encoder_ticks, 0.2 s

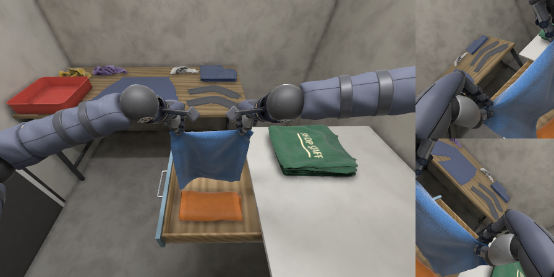R joints 118 39 -122 117 56 -51 80, 556 -109 1112, 13 3 -99, 96 24 14, 0, tips 21 36 125, 22 52 126, 8 50 127, -13 47 122, -27 49 109. L joints 77 39 -72 116 46 -80 60, 553 88 1114, 13 -3 -99, -96 24 -14, 2, tips 14 -35 125, 21 -51 126, 5 -53 127, -13 -48 121, -28 -48 109. Torso joints 780. Base. Head 0 45. Camera 132 0 1494, 71 0 -71, 0 -100 0
3395,2492,658,3376,2688,1470,2963,0,21,36,125,22,52,126,8,50,127,-13,47,122,-27,49,109,2922,2497,1227,3373,2571,1139,2731,2,14,-35,125,21,-51,126,5,-53,127,-13,-48,121,-28,-48,109,780,0,0,2048,2047,2560

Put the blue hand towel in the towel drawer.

3371,2479,641,3350,2656,1494,2977,0,19,68,109,18,31,116,5,39,121,-13,47,122,-27,50,109,2902,2488,1213,3343,2543,1169,2725,0,19,-69,109,19,-30,116,5,-40,121,-13,-47,121,-28,-49,109,780,0,0,2048,2047,2560
